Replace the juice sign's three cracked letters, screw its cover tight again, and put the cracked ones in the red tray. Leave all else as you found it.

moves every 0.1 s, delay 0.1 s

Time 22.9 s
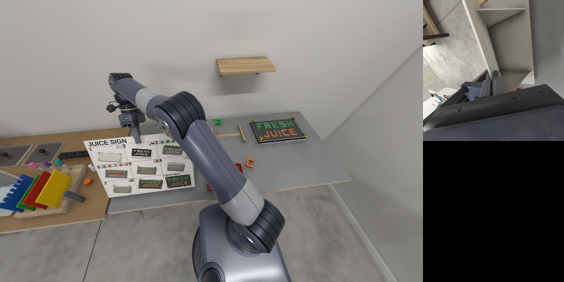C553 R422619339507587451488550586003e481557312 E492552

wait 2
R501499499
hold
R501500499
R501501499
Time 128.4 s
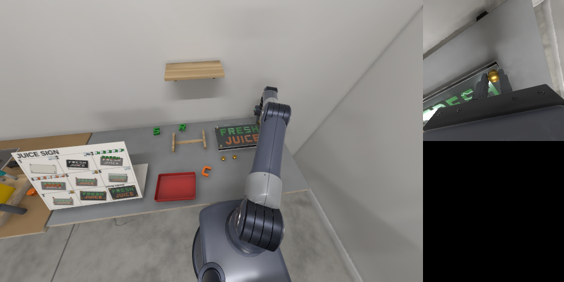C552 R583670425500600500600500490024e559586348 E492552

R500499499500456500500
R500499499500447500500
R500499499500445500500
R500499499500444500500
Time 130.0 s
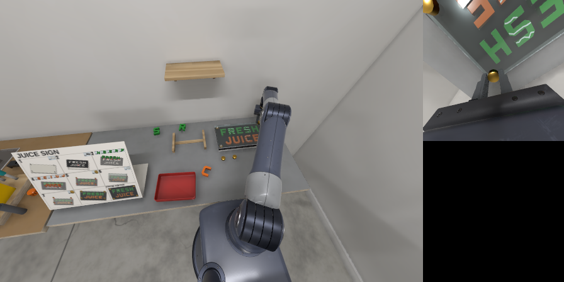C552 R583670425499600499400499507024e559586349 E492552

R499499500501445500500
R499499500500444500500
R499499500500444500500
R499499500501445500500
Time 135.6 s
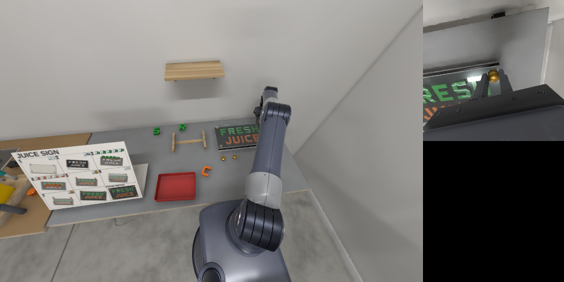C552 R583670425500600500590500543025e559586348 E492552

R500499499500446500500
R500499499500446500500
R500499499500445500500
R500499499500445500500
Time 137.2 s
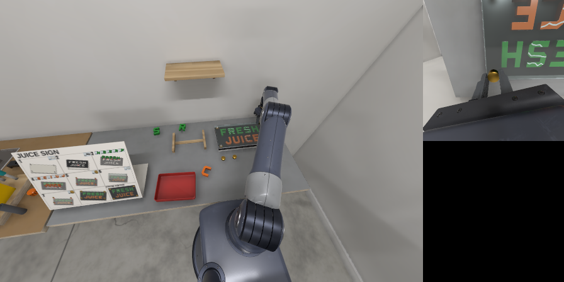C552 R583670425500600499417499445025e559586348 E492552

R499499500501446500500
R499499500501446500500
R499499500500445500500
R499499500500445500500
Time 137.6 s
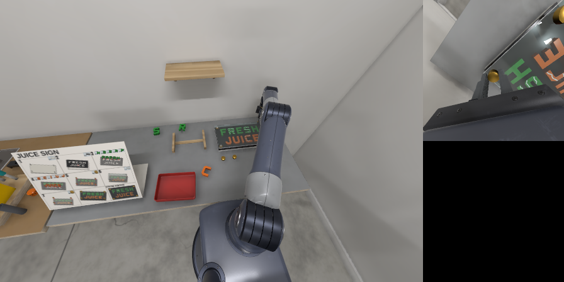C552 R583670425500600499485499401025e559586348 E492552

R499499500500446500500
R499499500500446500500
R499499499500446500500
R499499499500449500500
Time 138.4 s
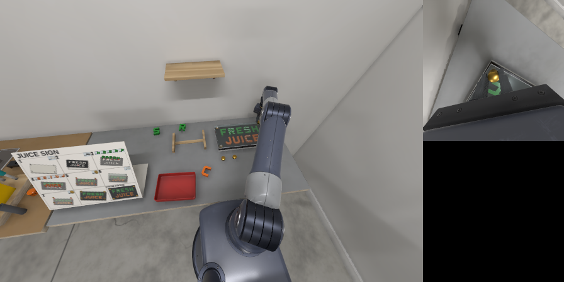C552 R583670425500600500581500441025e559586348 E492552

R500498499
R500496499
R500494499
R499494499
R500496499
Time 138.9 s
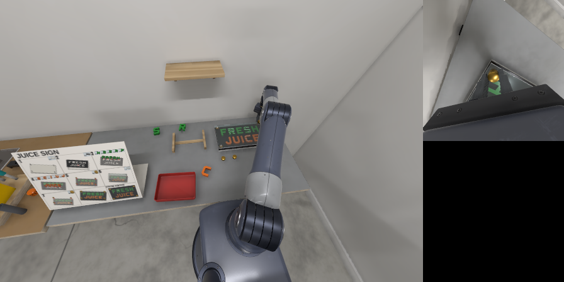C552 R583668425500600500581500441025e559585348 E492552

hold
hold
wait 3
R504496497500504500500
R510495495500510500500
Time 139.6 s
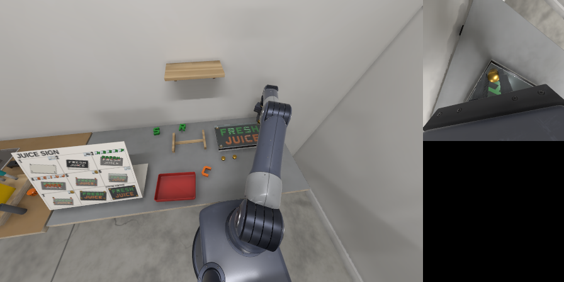C552 R583668425500600500580500441025e559584348 E492552

R520495491500515500500
R528498488500517500500
R534504486501518500500
R534512486501519500500
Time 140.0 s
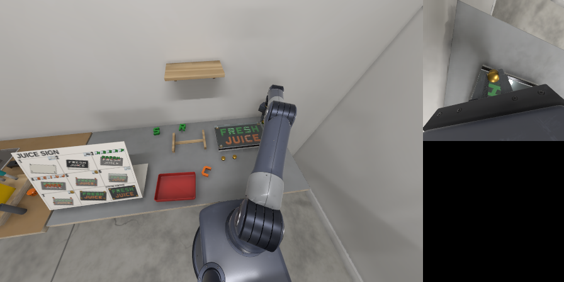C552 R593667421500600500565500424025e565584345 E492552

R522521490500519500500
R508526496500519500500
R501522499500519500500
R500514499500518500500
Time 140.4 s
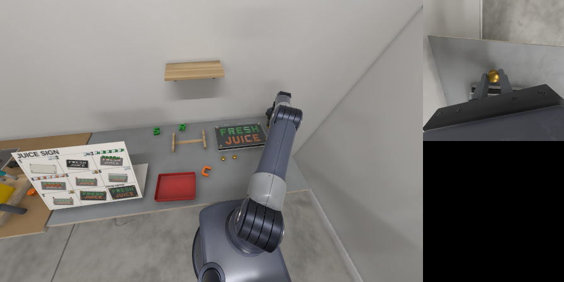C552 R600676418500600500540500408025e568590346 E492552

R500509499500514500500
R499507499500508500500
R499503499500504500500
R499500499500501500517
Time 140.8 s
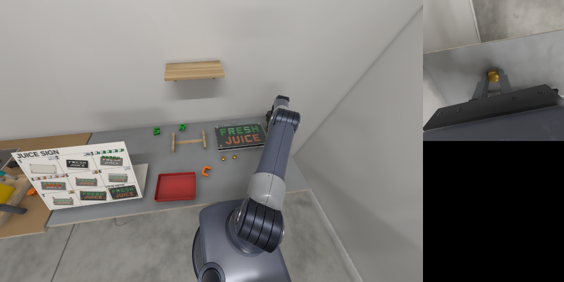C552 R601681418499600500523500403025e569592346 E492552

hold
R500499499
hold
hold
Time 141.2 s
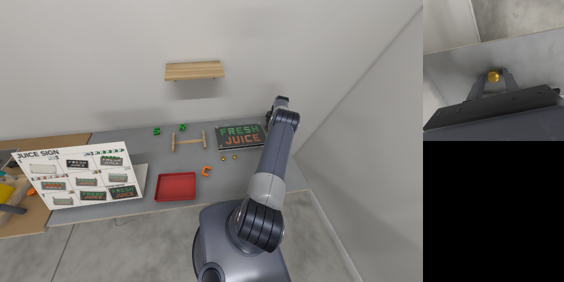C552 R601681418499600500523500403042e569592346 E492552

hold
R500491499
R500482499500501500500
R499470498501503500500
R497464494500506500500
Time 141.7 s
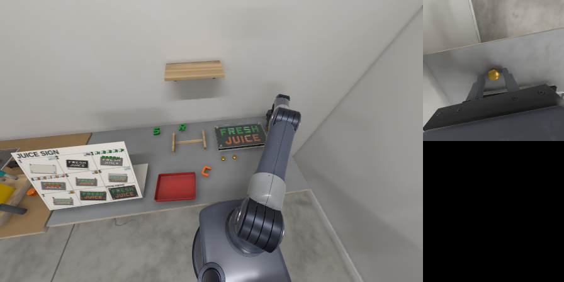C552 R601676418499600500522500402042e568587345 E492552

R492465480500512500500
R485475464500517500500
R480485453500519500500
R479495450500519500500
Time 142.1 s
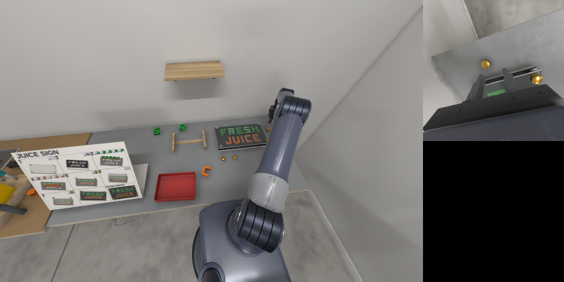C552 R596663407500600501501501400042e564564336 E492552

R481500454499518500500
R484501460499518500500
R488504472499516500500
R493505483500516500500
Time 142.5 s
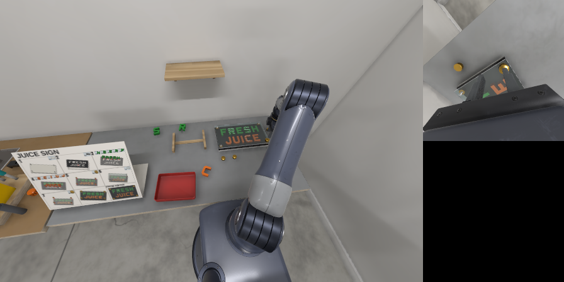C552 R588663389500600500474500404042e561552328 E492552

R497504492500529501500
R499501497500545501500
R500500499499553500500
R500499500500555500500
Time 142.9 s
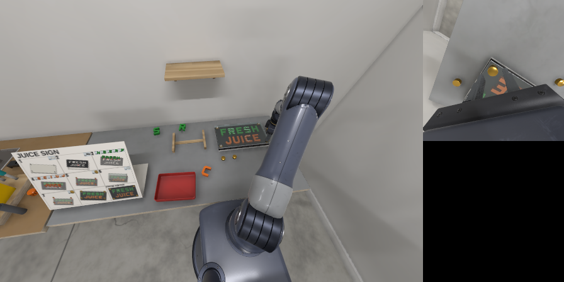C552 R587665387500600500429500430042e561552328 E492552

R500499500500554500500
R500499499500555500500
R500499499500555500500
R500499499500554500500
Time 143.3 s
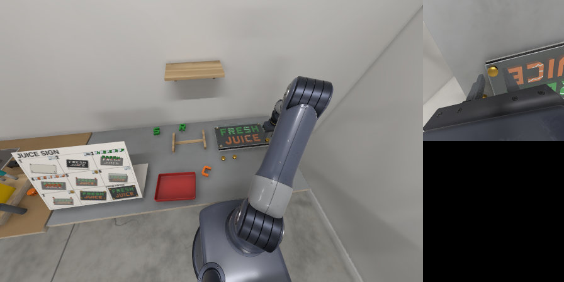C552 R587665387500600500400500506042e561552328 E492552

R500499499500555500500
R500500499501555500500
R500500499501555500500
R500499499500555500500
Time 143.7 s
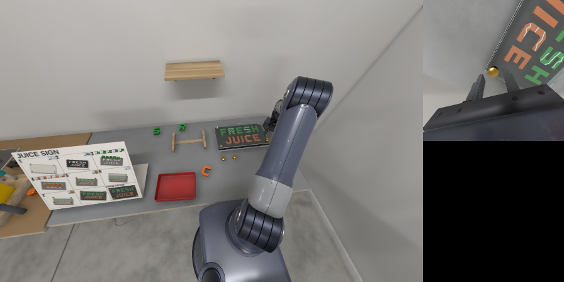C552 R587665386500600500437500578042e561551328 E492552

R499499500500554500500
R499499500500554500500
R500499499500555500500
R500499499500555500500
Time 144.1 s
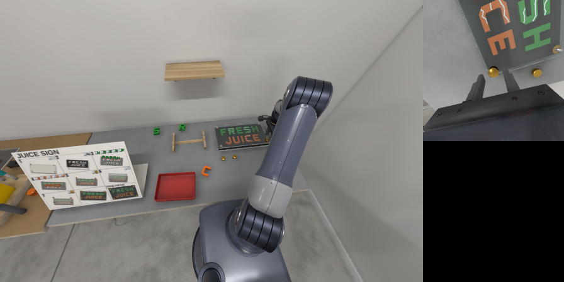C552 R587665387500600500514501599042e561552328 E492552

R500500499501555500500
R500500499501555500500
R500499499500555500500
R500499499500555500500
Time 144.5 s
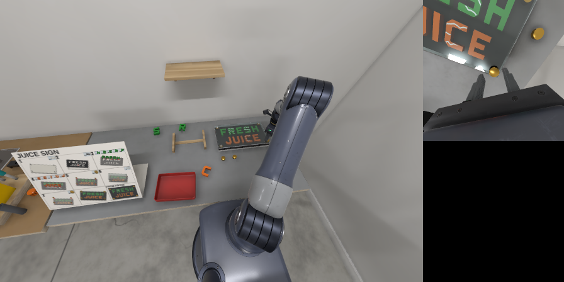C552 R587665387500600500583500555042e561552328 E492552

R500499499500554500500
R500499499500551500500
R500499500500532500500
hold
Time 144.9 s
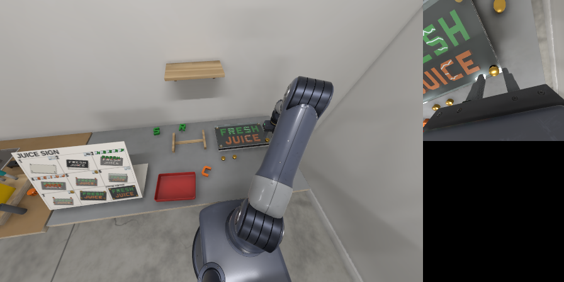C552 R587665387499600500598500482042e561552328 E492552

hold
R499500499500500500500
hold
R500499499
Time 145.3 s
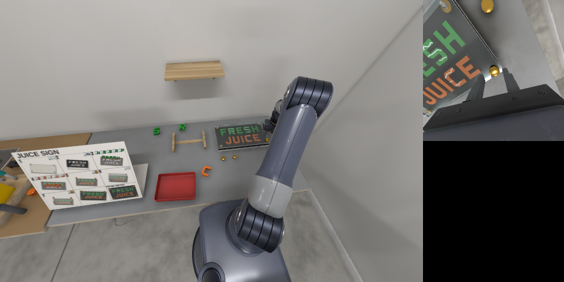C552 R587665387499600500598501479042e561552328 E492552

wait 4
R501506499500500499494
R502512498
R501514498
R500512499
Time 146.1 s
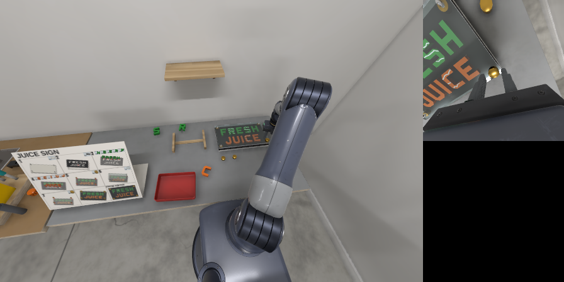C552 R588668386500600500598500479036e562554330 E492552

R500507499
hold
hold
R500499499501500500482
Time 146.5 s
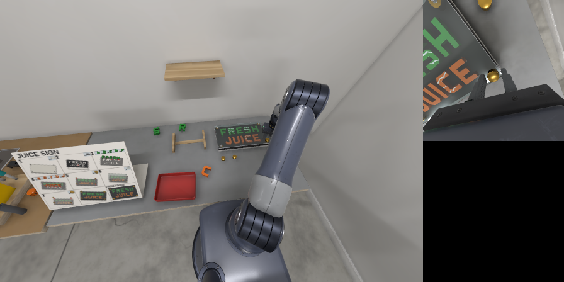C552 R588671386500600500598500479036e562555330 E492552

hold
R500499499500500500500
hold
R500499499500496500500
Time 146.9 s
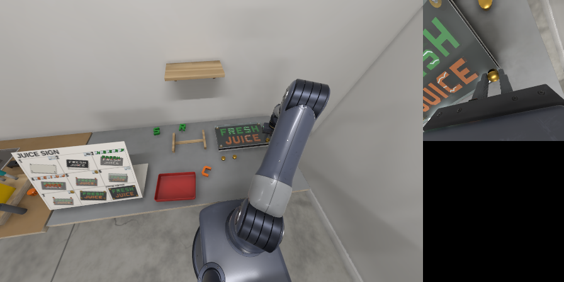C552 R588671386500600500598500479025e562555330 E492552

R500499499500477500500
R500499499500456500490
R500499499500447500500
R500499499500445500500
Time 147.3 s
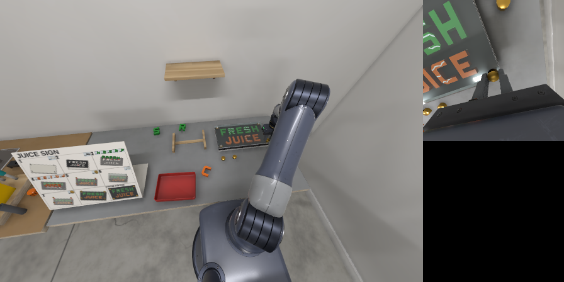C552 R588671386500600500597500523024e562554330 E492552

R500499499500445500500
R500499499500445500500
R500499499500445500500
R500499499499444499500
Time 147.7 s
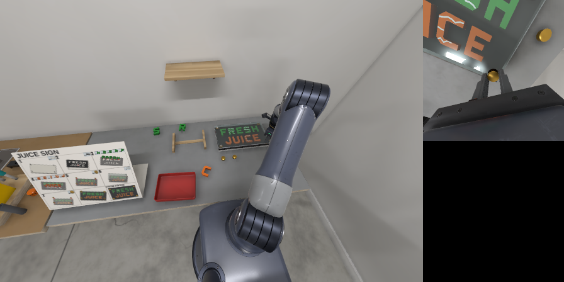C552 R588671386500600500548500588024e562555330 E492552

R500499499500445499500
R499499499500445500500
R499499498499445500500
R499499498499445500500
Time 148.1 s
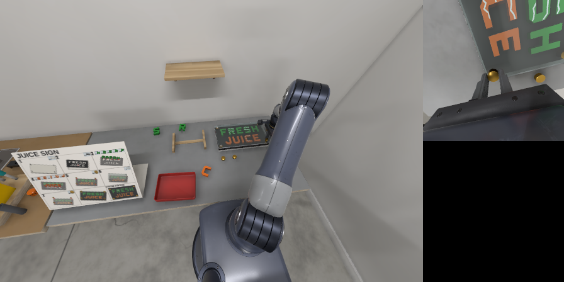C552 R588671387500600500467500594024e562555330 E492552

R499499498499445500500
R500499498499445500500
R500499498499445500500
R500499498499445499500
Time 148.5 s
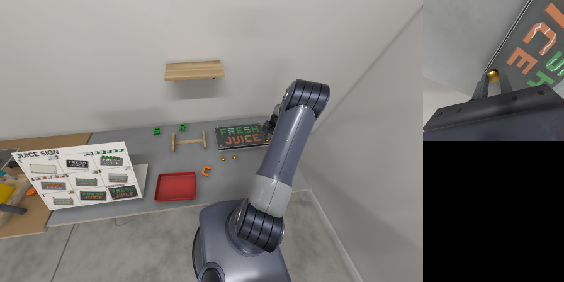C552 R587671387500600500408499538024e562555330 E492552

R500499497500445499500
R500499497500446499500
R500499497499445499500
R501499498499445499500
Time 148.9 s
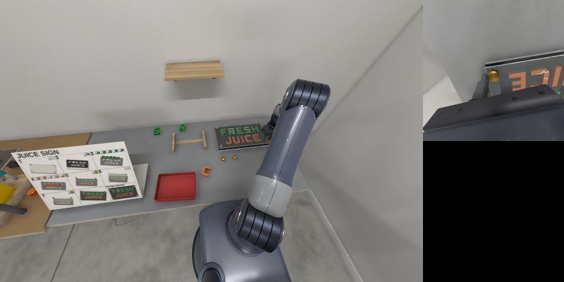C552 R587671387499600501409500458024e562555330 E492552

R501499498500445499500
R501499498500445499500
R501499498500445499500
R501499498500444499500
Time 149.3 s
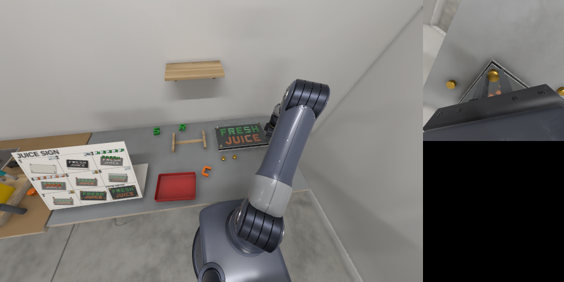C552 R587671387500600500471500404024e562555330 E492552

R501499498500445499500
R501499498500445500500
R501499499500445500500
R501499499500449500515
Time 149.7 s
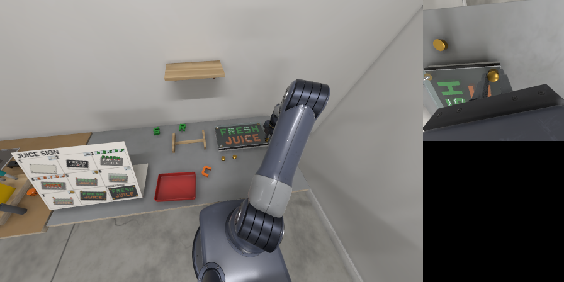C552 R587671386500600500551500414024e562555330 E492552

R501499499500468499508
hold
R500499499500498500500
hold
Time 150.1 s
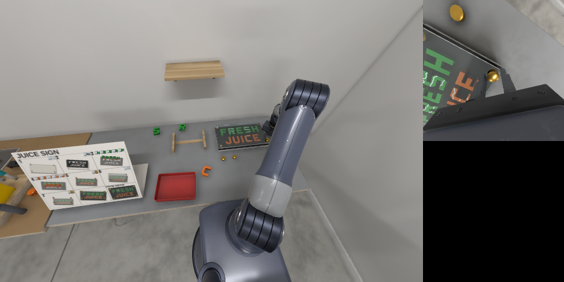C552 R588670386500600500580500440032e562554330 E492552

hold
hold
hold
R500500499500524500500
R500500499500547500500
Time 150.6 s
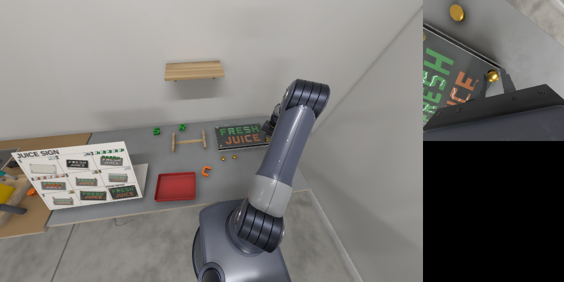C552 R588671386500600500571500429032e562555330 E492552

R500499499500554500500
R499499500501554500500
R499499500501555500500
R500499499500555500500
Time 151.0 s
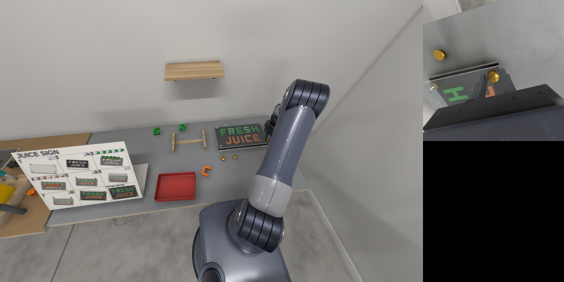C552 R587671387500600500496500400032e562554330 E492552

R500499499500555500500
R500500499500555500500
R500500499500555500500
R500499499500555500500
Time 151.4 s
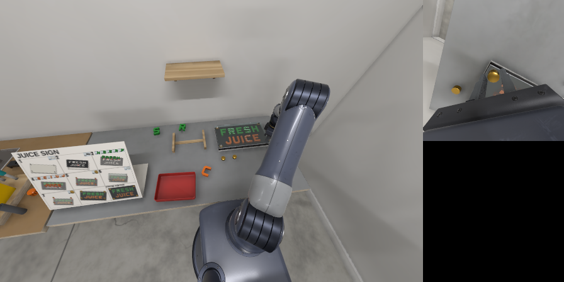C552 R588671386500600500423500436032e562555330 E492552

R500499499500555500500
R500499499501555500500
R500500499501555500500
R500499499500555500500
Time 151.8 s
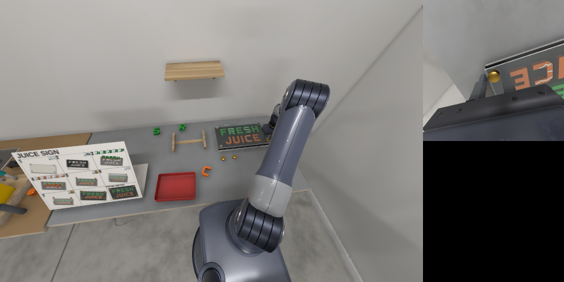C552 R588671386500600500401500515032e562554330 E492552

R500499499500555500500
R499499499501555500500
R499499499501555500500
R500499500500556501500
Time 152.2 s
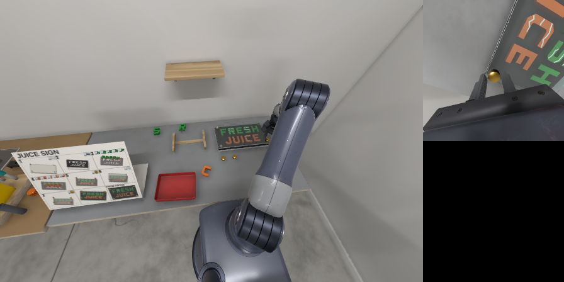C552 R587670386500600500445500584032e562554330 E492552

R500500500500554501500
R500500499500555500500
R500499499500556500500
R500499499501555500500
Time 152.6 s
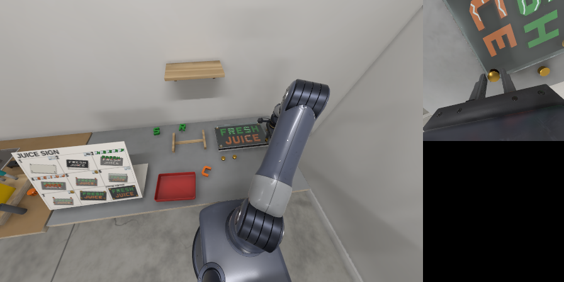C552 R588671386500600500525501597032e562555330 E492552

R500499499501555500500
R499499499500556500500
R500500499500555500500
R500500499500555500500
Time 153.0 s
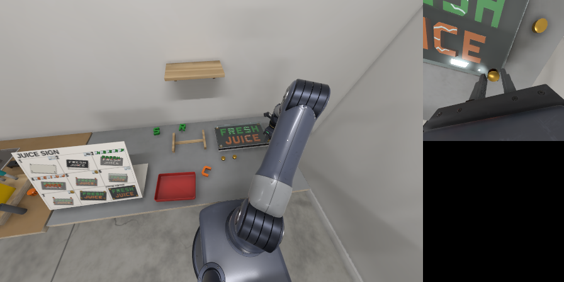C552 R588671386500600500589500546032e562555330 E492552

R500499499500555500500
R500499500500551500500
R500499499500531500500
R500499499500512500500
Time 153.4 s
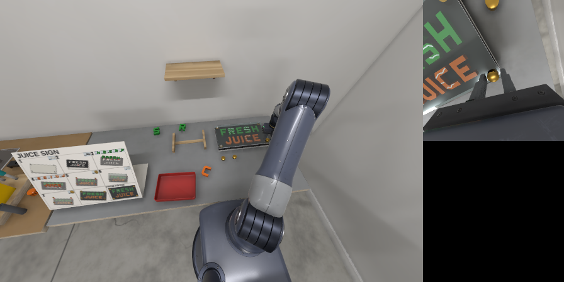C552 R588671386500600500598500480032e562555330 E492552

hold
R499500499500499500486
R499500499
hold
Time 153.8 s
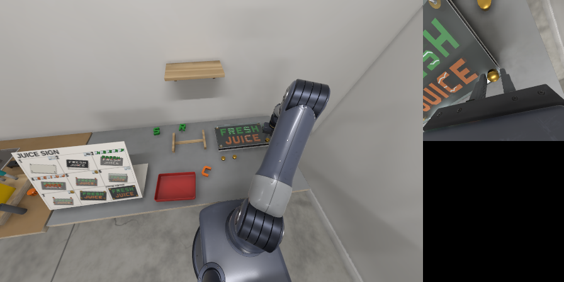C552 R587671386500600500598500478025e562555330 E492552

hold
R501499499500497499500
R501499499500477499500
R500499499500456500490
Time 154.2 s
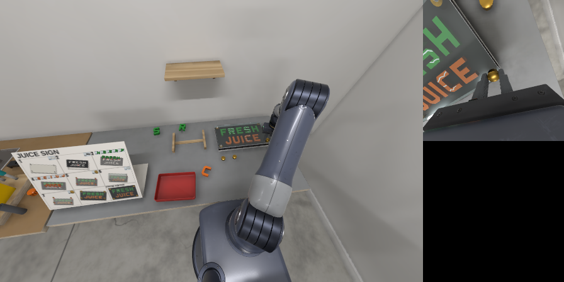C552 R588671386500600500600500493025e562555330 E492552

R500499499500447500500
R500499499500445500500
R500499499500445500500
R500499499500444500500
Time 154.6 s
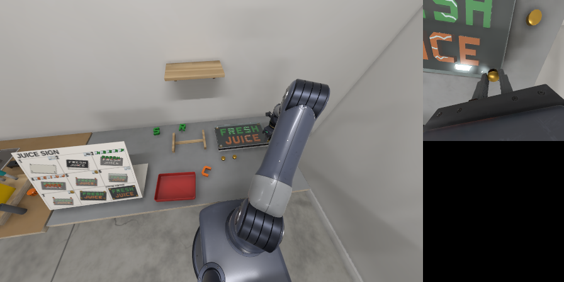C552 R588671386500600500573500568025e562555330 E492552

R500499499500445500500
R500499499500446500500
R500499499500445500500
R499499499500445500500
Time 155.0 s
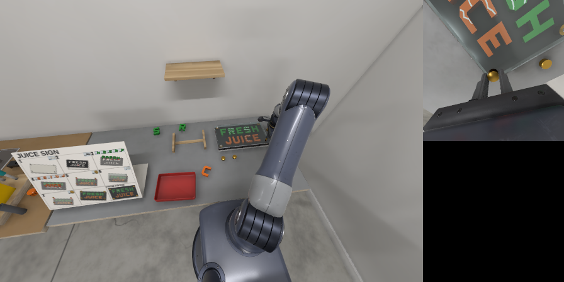C552 R588671387500600500498500600025e562555330 E492552

R499499498500445500500
R499499498500445500500
R500499498500445500500
R500499498500445500500
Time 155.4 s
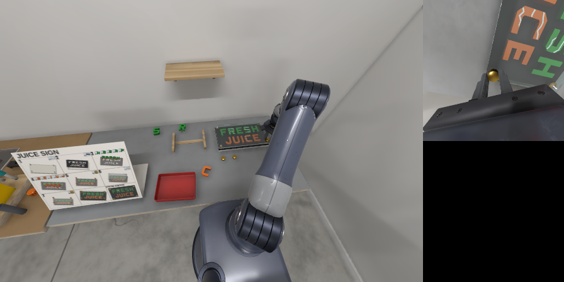C552 R588671387500600500424500565025e562555330 E492552

R500499498500445499500
R500499498500444499500
R500499498499445499500
R500499498499445499500
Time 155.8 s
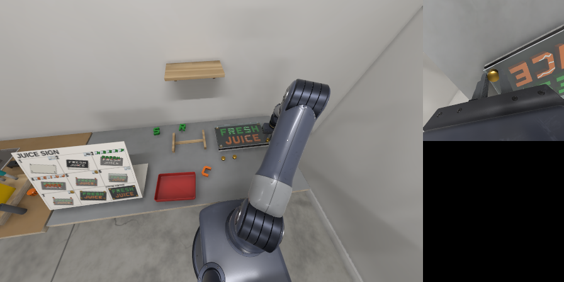C552 R587670387500600500401500488025e562555330 E492552

R500499498500445499500
R501499498500445499500
R501499498500444499500
R501499498500445499500
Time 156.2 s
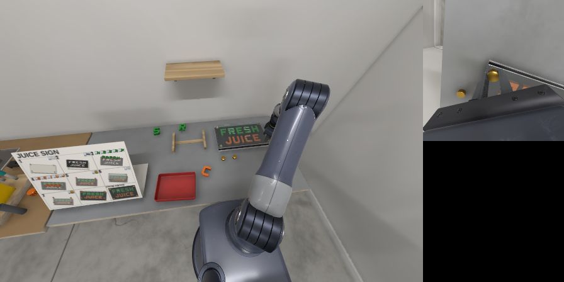C552 R587670387499600500442500418025e562555330 E492552

R501499498500444499500
R501499498500444499500
R501499498500445499500
R501499498500445499500
